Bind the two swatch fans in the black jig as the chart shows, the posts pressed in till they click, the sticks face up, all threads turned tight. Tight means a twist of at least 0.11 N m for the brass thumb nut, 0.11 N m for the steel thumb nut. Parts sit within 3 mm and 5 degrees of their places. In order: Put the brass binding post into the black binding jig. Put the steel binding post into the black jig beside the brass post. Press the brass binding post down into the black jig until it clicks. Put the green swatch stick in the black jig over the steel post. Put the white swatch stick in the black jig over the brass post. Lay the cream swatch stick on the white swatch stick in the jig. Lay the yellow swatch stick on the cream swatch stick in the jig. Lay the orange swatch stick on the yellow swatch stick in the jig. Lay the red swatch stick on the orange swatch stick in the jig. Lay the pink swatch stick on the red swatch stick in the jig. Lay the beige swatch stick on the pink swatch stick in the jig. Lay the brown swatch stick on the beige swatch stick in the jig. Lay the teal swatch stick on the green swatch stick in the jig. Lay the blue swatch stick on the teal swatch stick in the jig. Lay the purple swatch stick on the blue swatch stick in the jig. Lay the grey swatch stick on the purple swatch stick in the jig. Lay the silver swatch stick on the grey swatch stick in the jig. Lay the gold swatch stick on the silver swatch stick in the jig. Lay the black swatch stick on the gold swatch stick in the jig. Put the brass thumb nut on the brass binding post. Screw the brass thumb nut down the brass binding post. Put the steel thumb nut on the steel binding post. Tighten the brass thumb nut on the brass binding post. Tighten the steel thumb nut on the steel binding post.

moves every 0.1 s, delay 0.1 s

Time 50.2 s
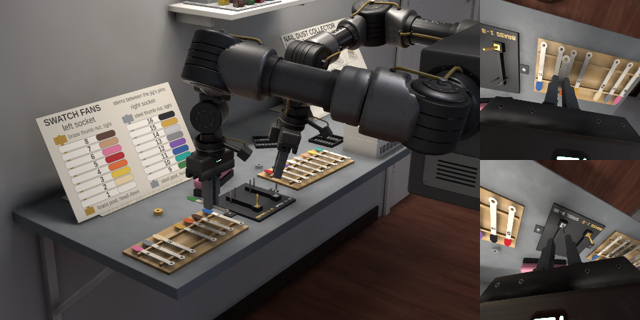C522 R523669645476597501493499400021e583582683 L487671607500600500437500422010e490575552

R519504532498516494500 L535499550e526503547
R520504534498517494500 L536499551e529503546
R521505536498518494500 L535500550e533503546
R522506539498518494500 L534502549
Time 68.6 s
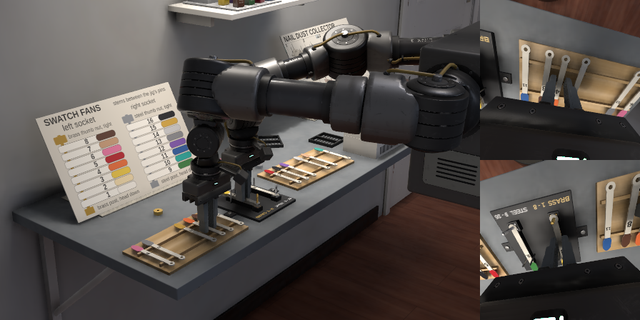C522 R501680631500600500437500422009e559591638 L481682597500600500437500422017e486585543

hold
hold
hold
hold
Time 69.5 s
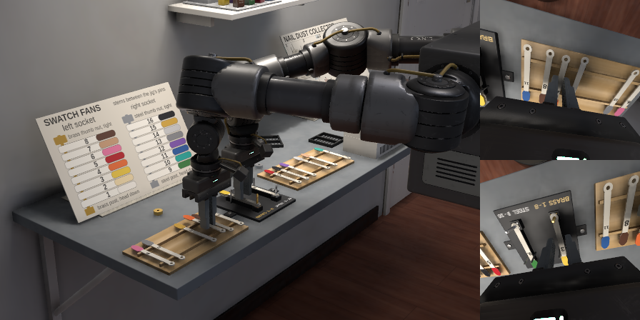C522 R501677631500600501437500422021e559590639 L482679598500600500437500422010e486584543

R525480532500501500500e518478553 L520472534
R533489542499502500500 L527483546
R538499548 L531497552
R539502549499502500500 L531502553
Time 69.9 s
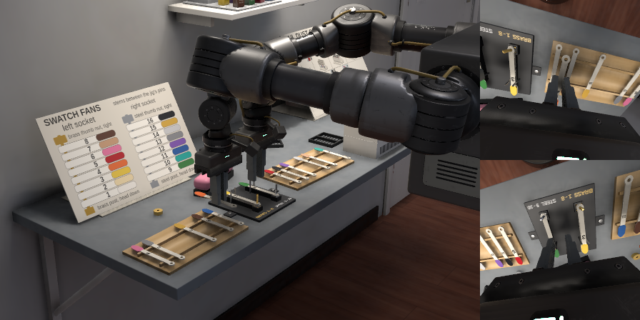C522 R513671646500600500436500423021e568582663 L491671614500600500437500422010e493578557

R538506547500502499500 L526503545
R536511545e532503544 L520501533
R531514538e527504534 L512501519
R522513528e520505523 L505500508
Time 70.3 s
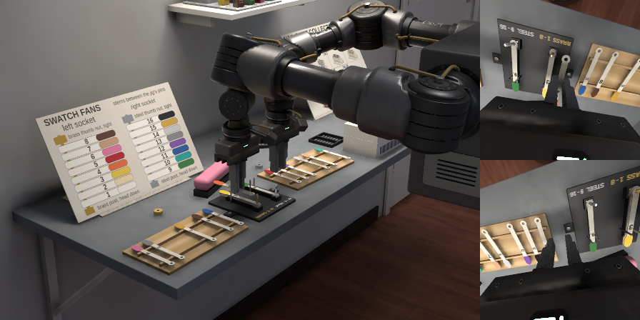C522 R525674663500600500435500424021e578583677 L499671627500600500437500422010e500580569

R513509516e512503514
R505504507500500500500
R501500501
L500500499
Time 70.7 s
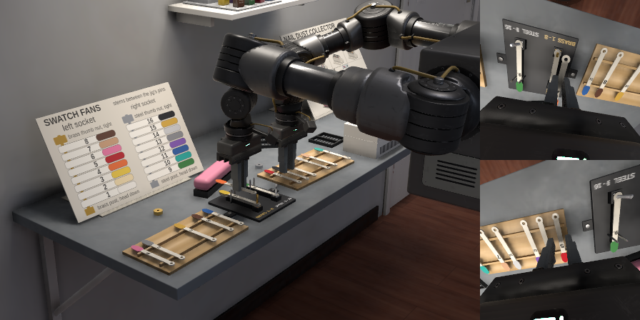C522 R530676669500600500434500424021e584584684 L499671629500600500437500422010e502581571

hold
R500500500
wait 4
R500500500 L504501505
R500501500500501500500 L507501510
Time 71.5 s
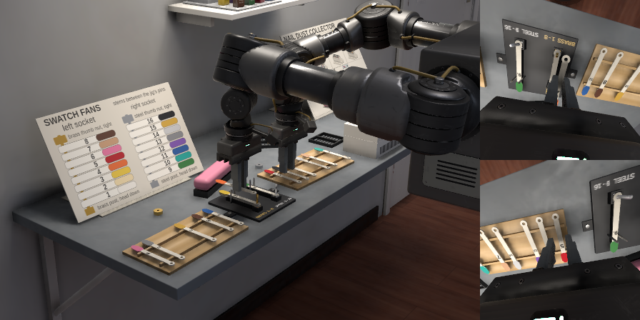C522 R530677668500600500434500424021e584584684 L499672628500600500437500422010e502581572

R500504501 L508503510
R500506501500501500500 L504504506
R500507501500501500500 L502506501
R499507500 L500507500
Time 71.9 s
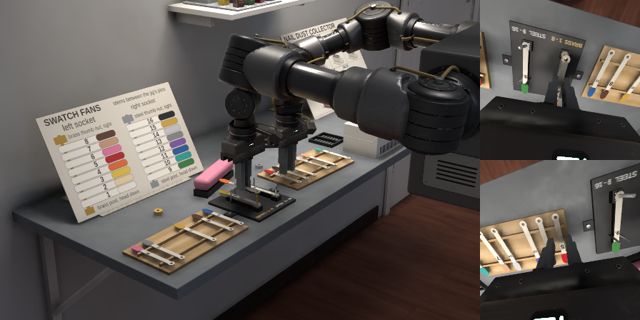C522 R530678669500600500434500425021e584585684 L501673632500600500437500422010e504582574

R499506500500501500500 L499509499e502502503
R500506500 L500511500e503503502
R500505500 L500511500e502505503
R501507500 L501511500500501501500e500510501
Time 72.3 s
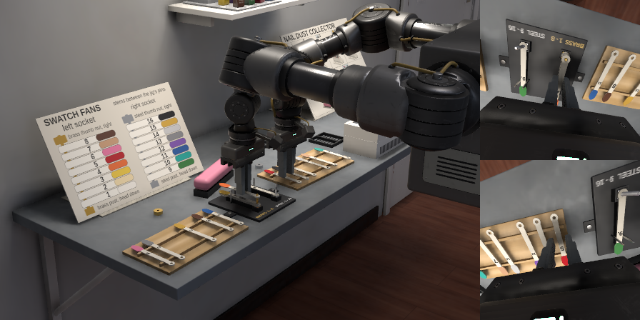C522 R529681669500600500433500426021e583588684 L501677632500600500437500422010e505585575

R499502501 L500505501e501504501
L501505499500500500500
R500499500
L500500500
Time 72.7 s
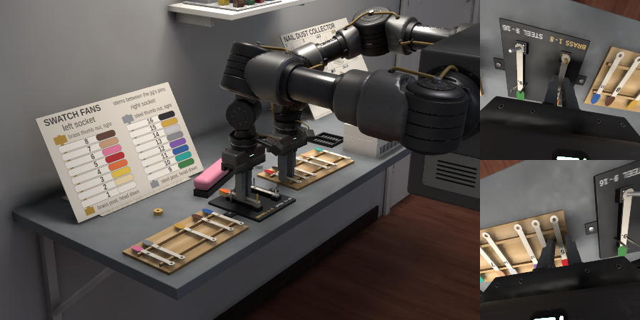C522 R530682669500600500433500426021e583588684 L501679632500600500437500422010e505586575

hold
R500500500500500500479 L500500500500500500512
hold
hold
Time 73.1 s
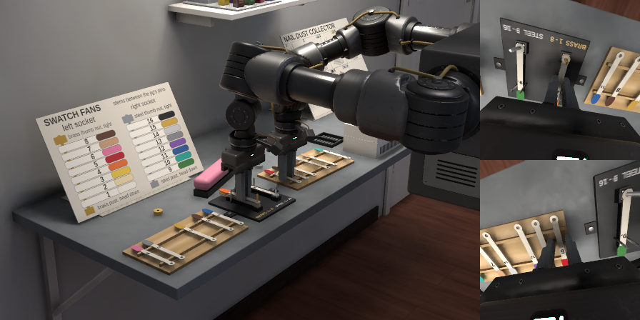C522 R530682669500600500433500426021e583588684 L501679632500600500437500422010e505586575

hold
hold
hold
R500499500 L500499500
R500492500 L500492500
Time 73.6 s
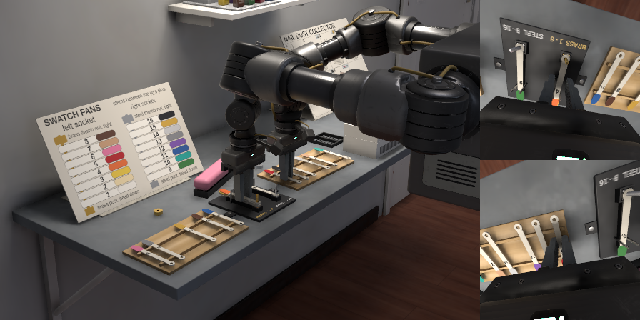C522 R530682669500600500433500426009e583588684 L501679632500600500437500422022e505586575

R499484498 L499484498
R493473490 L492477488
R485469479500499500500 L483477474
R475476467500498500500 L473485461
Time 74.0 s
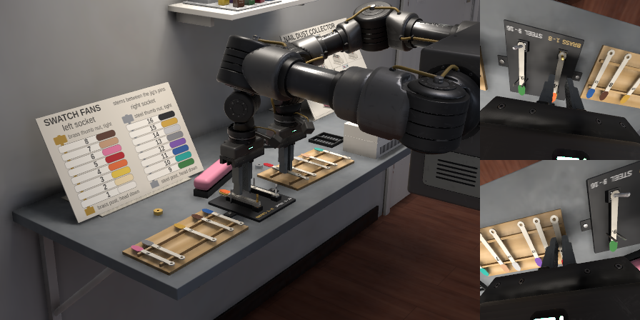C522 R528675667500600500433500426009e583585683 L500673629500600500437500422022e503582573

R468489458500497500500 L468495453e472489457
R464498454500496500500 L466500451
R464500455500496500500e467500449 L466500451
R466501456 L467501451
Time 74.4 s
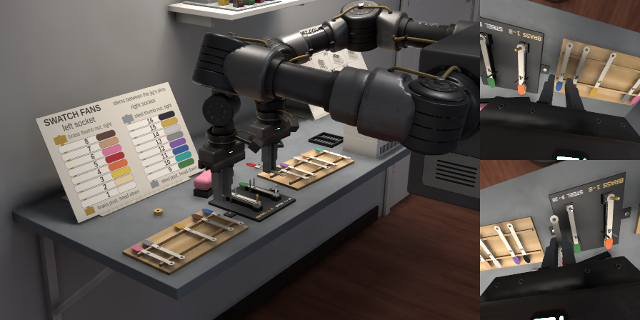C522 R516671651500600500436500423009e573582670 L488670611500600500437500422022e493578557

R468501458 L467500450
R475502466 L467501450499499500500
R483502478 L466501451
R492501490 L466501452e490498457
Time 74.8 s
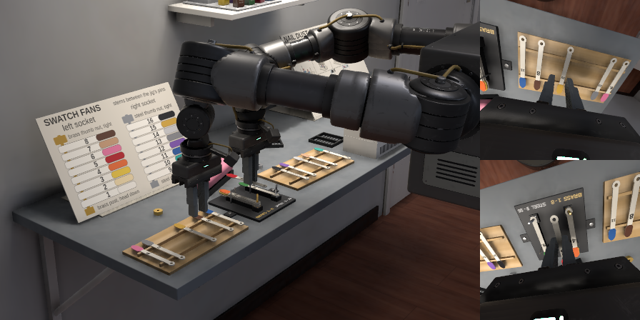C522 R504671635501600500437500422009e562585647 L473671589500600500438500422022e484577535

L467502452e492498458
L469507453e494501462
L471512456e496504469
L477514466
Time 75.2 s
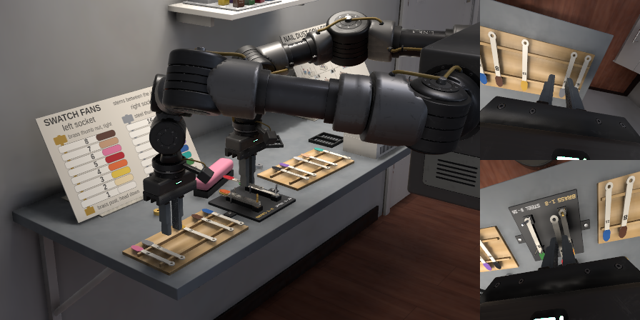C522 R504671634500600500437500422009e561585646 L461673571500600500438500422022e482577520

L484511478
L493505490
hold
L500500500
